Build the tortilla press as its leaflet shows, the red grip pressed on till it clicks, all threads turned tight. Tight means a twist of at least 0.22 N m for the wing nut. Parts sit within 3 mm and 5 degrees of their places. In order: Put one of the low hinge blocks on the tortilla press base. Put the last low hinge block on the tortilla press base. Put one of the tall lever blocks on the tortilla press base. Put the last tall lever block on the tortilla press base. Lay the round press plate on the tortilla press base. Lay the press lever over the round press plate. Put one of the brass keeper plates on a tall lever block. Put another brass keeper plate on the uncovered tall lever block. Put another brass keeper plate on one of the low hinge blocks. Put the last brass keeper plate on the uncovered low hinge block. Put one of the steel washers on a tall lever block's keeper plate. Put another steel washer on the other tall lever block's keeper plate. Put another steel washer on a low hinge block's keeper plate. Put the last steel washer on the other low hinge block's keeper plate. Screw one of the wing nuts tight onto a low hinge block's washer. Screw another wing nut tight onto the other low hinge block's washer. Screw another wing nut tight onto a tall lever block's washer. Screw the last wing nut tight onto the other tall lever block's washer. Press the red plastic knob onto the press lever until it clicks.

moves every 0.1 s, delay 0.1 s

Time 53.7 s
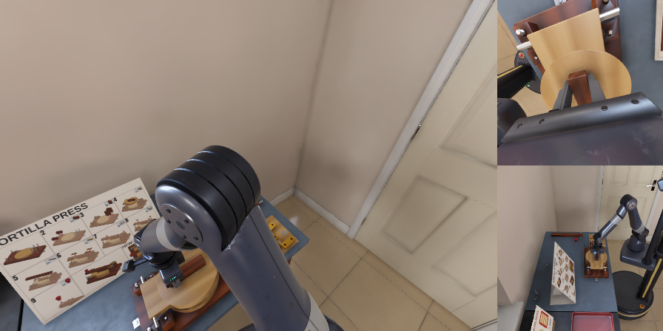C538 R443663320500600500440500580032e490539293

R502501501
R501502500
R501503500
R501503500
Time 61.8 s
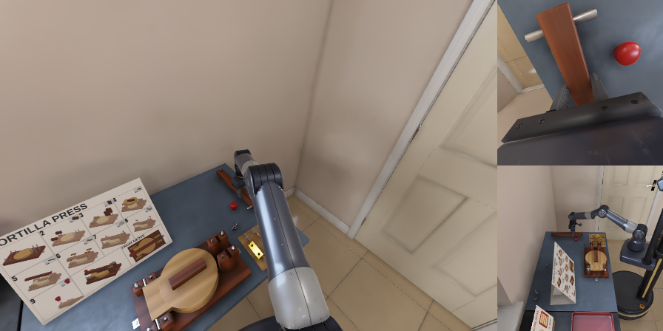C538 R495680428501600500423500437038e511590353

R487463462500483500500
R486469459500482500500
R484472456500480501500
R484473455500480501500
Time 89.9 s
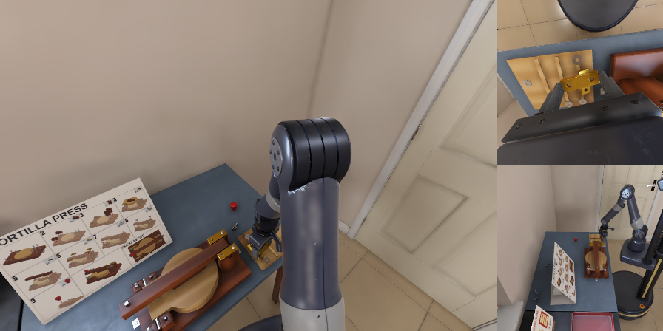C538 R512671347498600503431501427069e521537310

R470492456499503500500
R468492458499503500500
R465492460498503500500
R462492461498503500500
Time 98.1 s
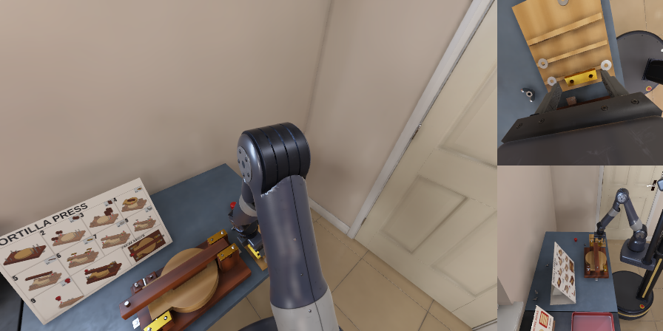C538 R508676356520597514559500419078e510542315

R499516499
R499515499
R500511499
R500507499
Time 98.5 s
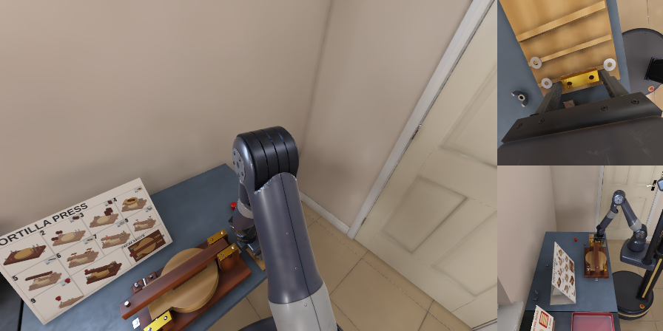C538 R507683355519597514559500419078e507546320

R501503499
hold
hold
R500499500500500500481
hold
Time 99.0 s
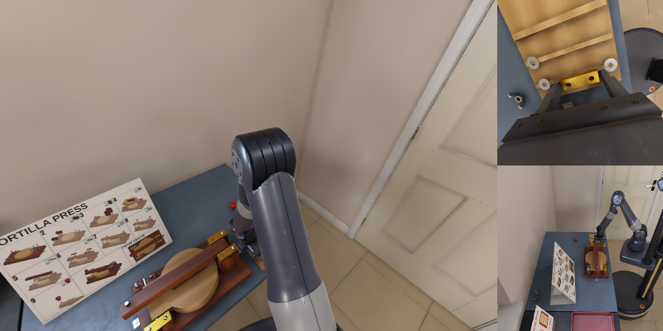C538 R507684355519597514559500419078e507547322

hold
hold
hold
hold
R501487499
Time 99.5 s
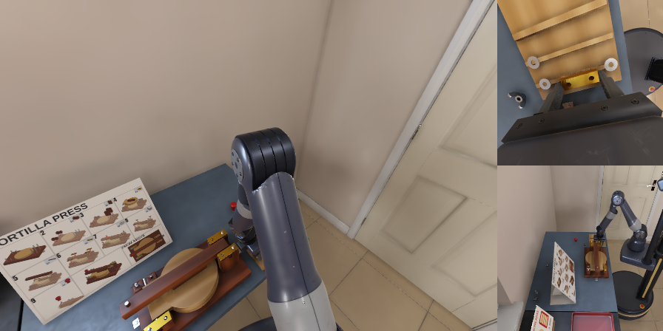C538 R507684355519597514559500419069e507547322

R500473499
R496459498499502501500
R491451496499505501500
R484449493499508502500
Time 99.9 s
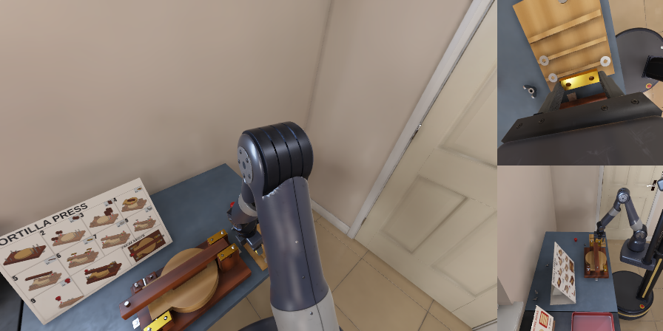C538 R505670355519597513557500418069e510541313

R477452490498511503500
R468459488497516504500
R461465485497520505500
R455474482497522506500
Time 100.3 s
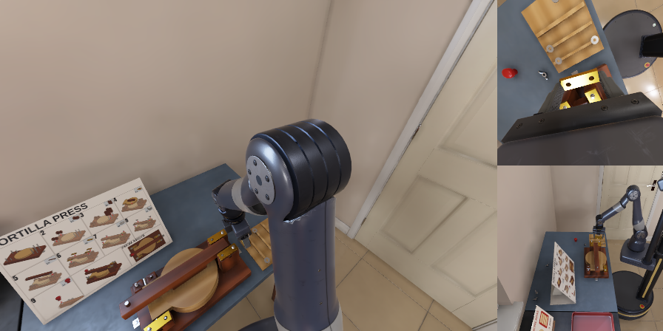C538 R494651350516599507539500408069e514532297

R451481481498524507500
R448488480499526507500
R446494480499526508500
R446500480499526508500
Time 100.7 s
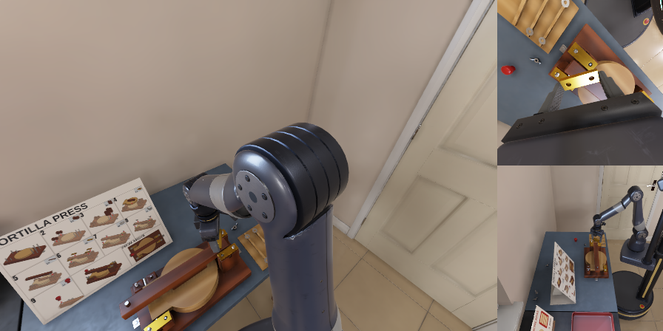C538 R472643342507600501504501400069e511531292

R447504481500526508500
R447508481502526508500
R448511481502526507500
R448514482503526507500
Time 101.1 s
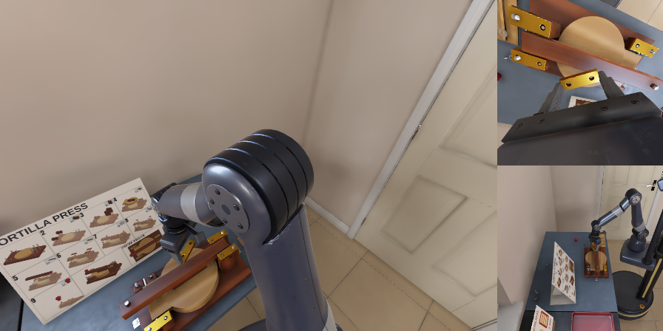C538 R448645333496600502465500406069e503533291

R450517483504525507500
R451520483504524507500
R453523484504524506500
R460525486504521505500
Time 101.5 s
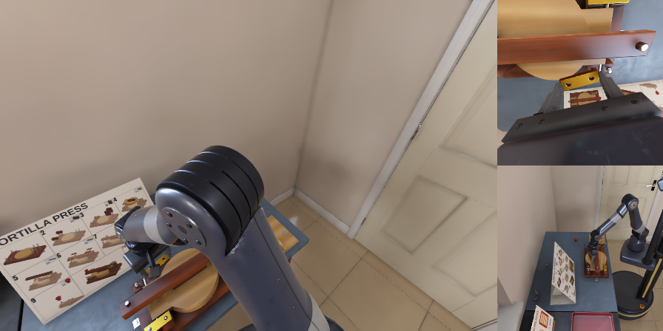C538 R426653326489599510434500425069e491538291

R469525489503516504500
R482520494502509503500
R494514498
R500506499
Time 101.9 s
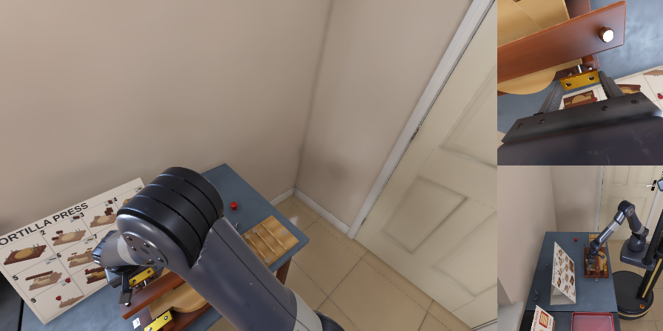C538 R415662322487598516420500440069e479546290

R501502499500501500500
hold
hold
hold
hold
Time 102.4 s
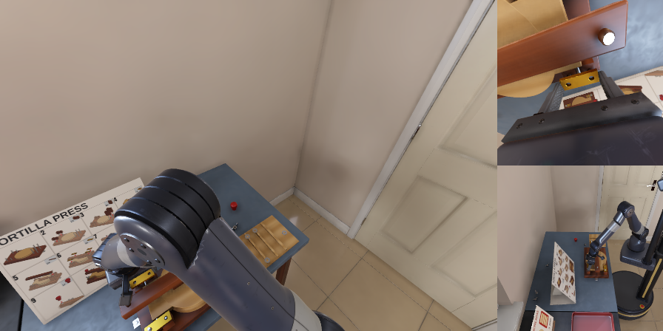C538 R415664322488598516420500440069e477547290

hold
R500500501
R500501501
R501503500
R501504500
R501505500
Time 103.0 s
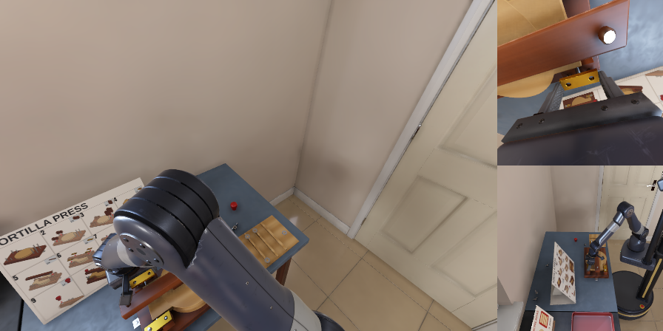C538 R415665322488598516420500440069e477547291

R501505500
R501505500
R501505500
R501505500
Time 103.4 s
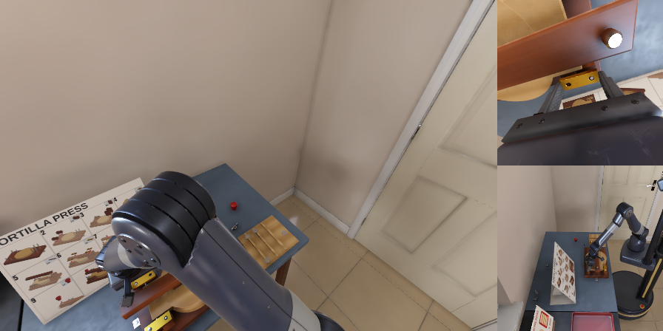C538 R415667322488598516420500440069e475548291

R501504499
R501502499
hold
R501500500
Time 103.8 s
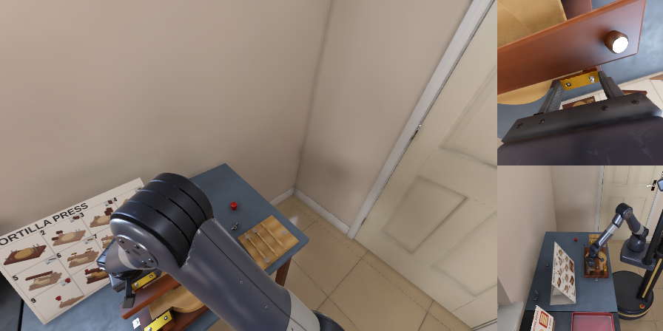C538 R415669322487598516420500440069e474549292

hold
hold
R501500500501500500510
R501500500501500500509
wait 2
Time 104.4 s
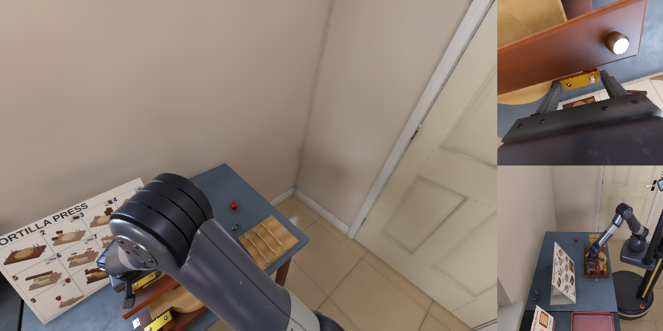C538 R415669322487598517420500440078e474549291

R502495501
R502486503
R506481513499500500491
R513482529498500499500
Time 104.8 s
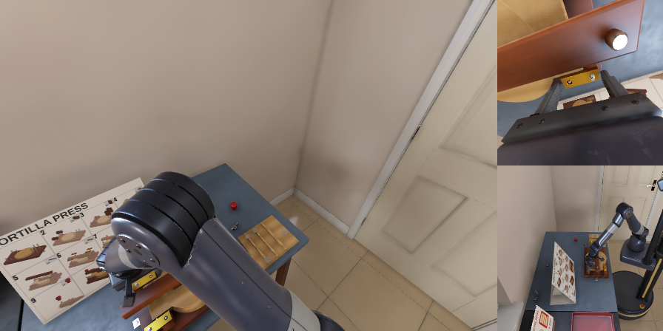C538 R415668323488598517420500440078e476548291

R520486540498500498491
R524489544498500498500
R526491543498500499492
R530493542498500499500
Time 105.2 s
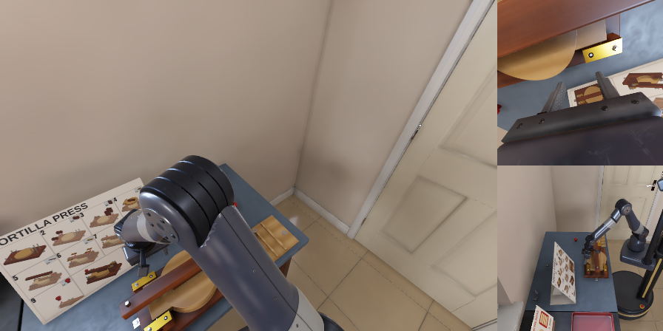C538 R423661338490598514420500440060e482546298

R534495540498500498492
R536497537498500498500
R540498534498500498493
R543499530498500498500
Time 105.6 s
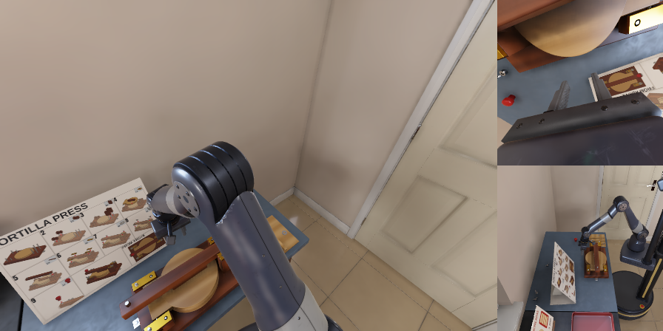C538 R437659356492599510420499440044e489546307

R546500526498500498493
R548501522498500498500
R550502517498500497500
R551504512498500497500
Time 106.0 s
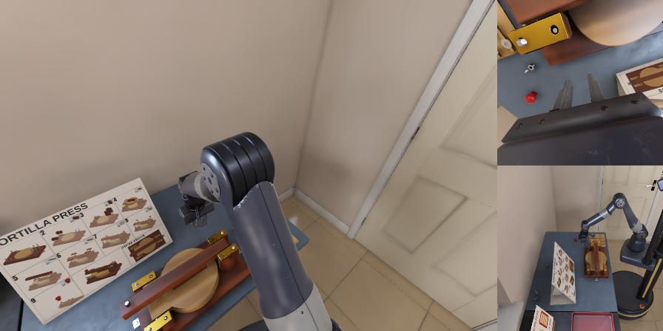C538 R456659368494600507420499440030e497545313

R551507508498500498500
R551508505498500498500
R552511501498500498500
R550515498498500498500
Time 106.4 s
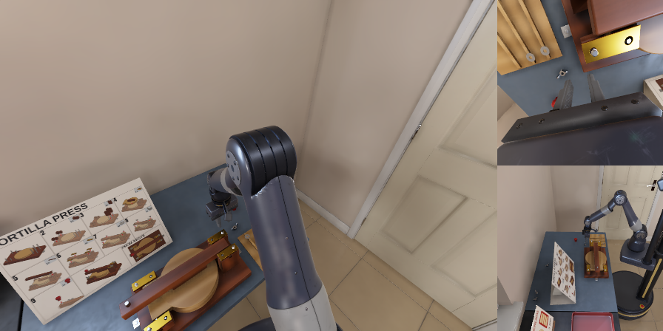C538 R479662372497600503420500440030e506544317

R545520496
R533525496499500499500
R521524497
R509516499500500499500
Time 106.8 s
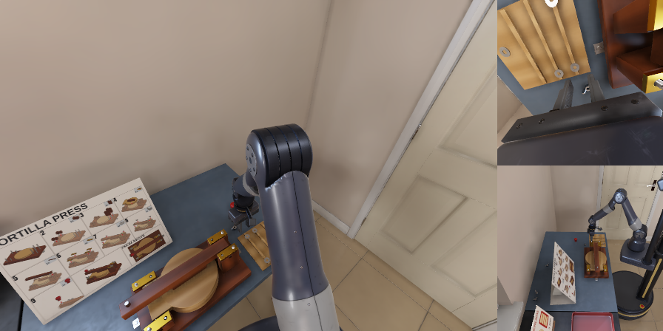C538 R497671371499600500420499440030e513546322

R502508499
R500503499
hold
hold
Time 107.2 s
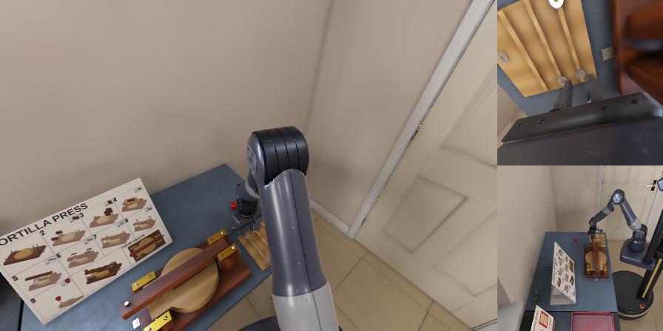C538 R500676371500600500420500440030e513548325

hold
hold
R500499499
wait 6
R501507499
R501514499
R501516499
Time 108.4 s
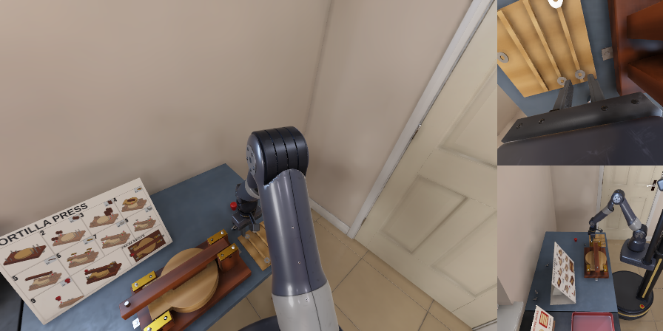C538 R499677371500600500420500440030e513549326

R500515499500501500500
R500511499
R501507499
R501503499
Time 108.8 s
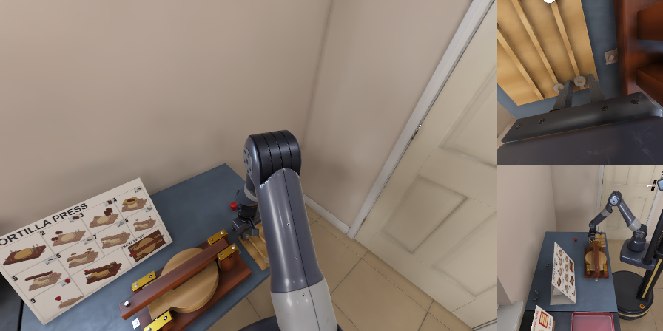C538 R499683370500600500420500440030e512552330

hold
hold
R500499499500500500486
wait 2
R501500500
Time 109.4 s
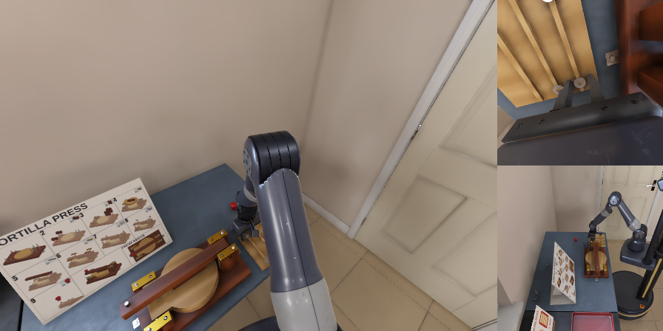C538 R499684370500600500420500440030e511553330

hold
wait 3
R501499499500500500496
hold
hold
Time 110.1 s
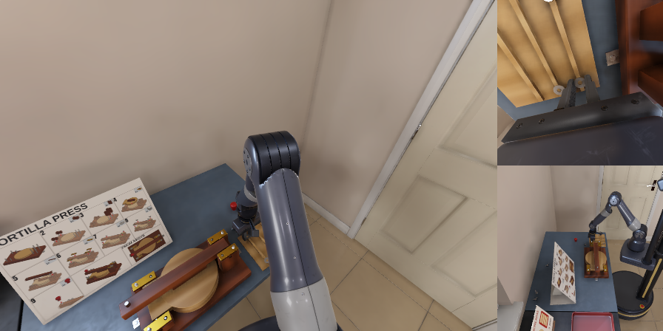C538 R500684370500600500420500440020e511553330

hold
R500488500
R499476499
R496464497
R492455495
